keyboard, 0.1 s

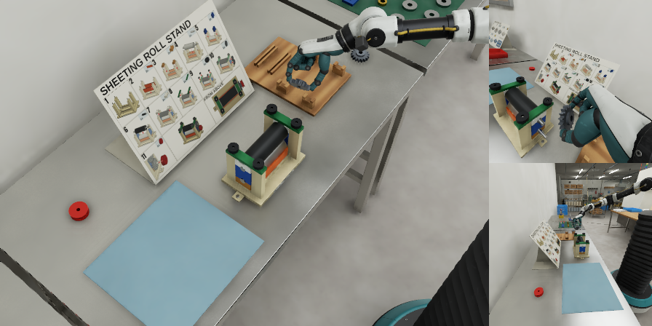R 140 1050 985, -34 87 -37, -93 -24 29, 30, tips 13 16 124, 15 76 125, 6 45 63, -10 43 56, -22 42 50. Base. Camera 1233, 0 82 57, 100 0 0

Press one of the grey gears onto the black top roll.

> f4 s1 k4 e2 x15
